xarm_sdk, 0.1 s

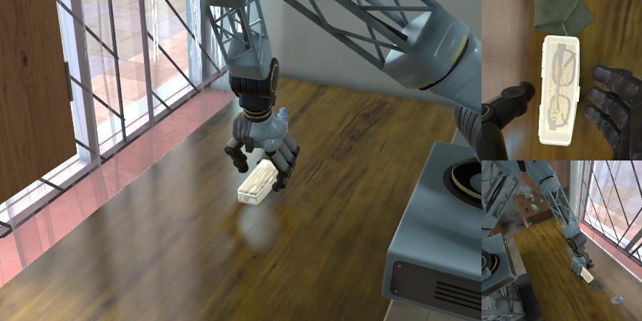R 555 -250 51, 6 -32 -95, -100 -6 -4, 69, tips 0 -48 176, 30 45 178, 0 45 178, -30 45 178. Camera 70 902 752, 37 -80 -48, -91 -43 0
arm.set_servo_cartesian([554.6, -250.3, 51.1, -177.3, -18.5, -87.6])
arm.set_gripper_position(388)
arm.move_thumb(0.0, -47.7, 176.4)
arm.move_index(30.3, 44.9, 177.9)
arm.move_middle(0.0, 45.1, 177.8)
arm.move_ring(-30.3, 45.1, 178.2)

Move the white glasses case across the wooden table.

arm.set_servo_cartesian([557.0, -249.6, 38.1, -179.6, -20.2, -87.8])
arm.move_thumb(0.0, -47.2, 176.0)
arm.move_index(30.3, 45.2, 177.9)
arm.move_middle(0.0, 45.4, 177.8)
arm.move_ring(-30.3, 45.0, 178.3)
